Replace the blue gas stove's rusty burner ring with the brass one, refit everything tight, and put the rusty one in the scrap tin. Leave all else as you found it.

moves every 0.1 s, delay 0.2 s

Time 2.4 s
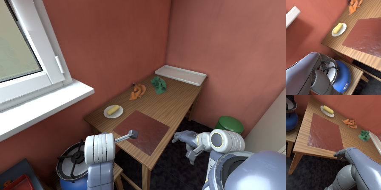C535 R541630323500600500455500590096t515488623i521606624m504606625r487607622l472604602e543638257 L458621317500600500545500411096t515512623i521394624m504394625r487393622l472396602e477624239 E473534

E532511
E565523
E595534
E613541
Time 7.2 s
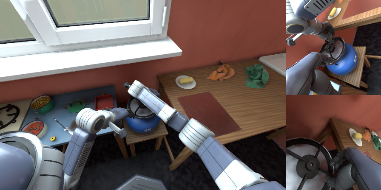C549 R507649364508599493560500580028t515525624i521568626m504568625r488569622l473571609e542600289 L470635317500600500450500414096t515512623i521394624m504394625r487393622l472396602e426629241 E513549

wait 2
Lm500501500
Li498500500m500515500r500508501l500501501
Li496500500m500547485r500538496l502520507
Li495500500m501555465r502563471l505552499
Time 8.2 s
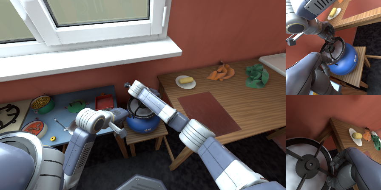C549 R507648363508599493560500580028t515525624i521568626m504568625r488569622l473571609e542600288 L471635317500600500450500414072t515512623i516396624m505454585r489459584l478457590e426629241 E513549

Lr500499497l501500498
R500504499 Lr500500498l501500498
R499512500 Lr500500499l500499497
R499517500 Ll500499497
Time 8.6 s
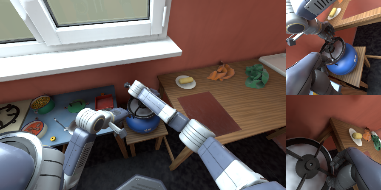C549 R507649363508599493560500580028t515525624i521568626m504568625r488569622l473571609e542601288 L470635317500600500450500414072t515512623i516395624m507456575r490459567l479462563e426629241 E513549

R499515499
R500510499
hold
hold
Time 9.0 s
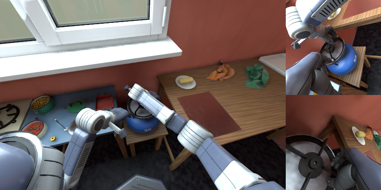C549 R507655363508599493560500580028t515525624i521568626m504568625r488569622l473571609e540602287 L471635317500600500450500414072t515512623i516394624m507456575r490460566l479461560e426629241 E513549

hold
hold
Rt501507500i500493500m500493500r500493500l500493500
Rt504527494i500482494m500483492r500491500l501484497
Rt505530492i500482494m500483492l502484497
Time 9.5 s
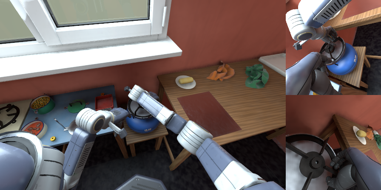C549 R507656364508599493560500580021t516529625i521565626m504565625r488566622l472567609e541602287 L471635317500600500450500414072t515512623i516394624m507456575r490460566l479461560e426629241 E513549

Rt504524492i499483493m501484491l504485495
Rt504528487i499484491m501485490l505488495
R501499499t505532484i499484491l504492495
hold
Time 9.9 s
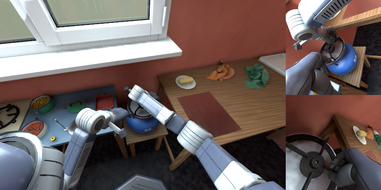C549 R507656364508599493560500580000t518540623i524554622m508555620r488560622l477547604e541602287 L470635317500600500450500414072t515512623i516394624m507456575r490460566l479461560e426629241 E513549

hold
Ri492485492
hold
hold
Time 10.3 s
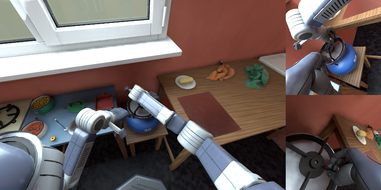C549 R507656364508599493560501580000t520540624i527553621m509555620r488560622l478545601e541602287 L470635317500600500450500414072t515512623i516394624m507456575r490460566l479461560e426629241 E513549

hold
R502497498502500501500 Lt500496501i500504501
R502492498503500503500 Lt500492502i500508502
R501482498506500507500 Lt500487503i500513503m500500499r500500499l500500499
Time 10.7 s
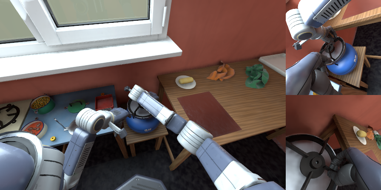C549 R507656363507600494559500580000t518541624i522554622m509555620r488560622l478545601e542602287 L471635317500600500450500414071t515512623i516396624m507456575r490460566l479461560e426629241 E513549

R502472498509500510500 Lt500496500i500505500m499500500r501500500l501500500
R504462497509500510500 Lt500491502i500510502m500500499r500500499
R507455496507500508500e519501499 L502500500500501500500t501474501i501526500m500500497r500500498l500500498
R520459492l499501501e523501498 L506502510500505500500t500498500i500502500m500501500r499500500l499500500
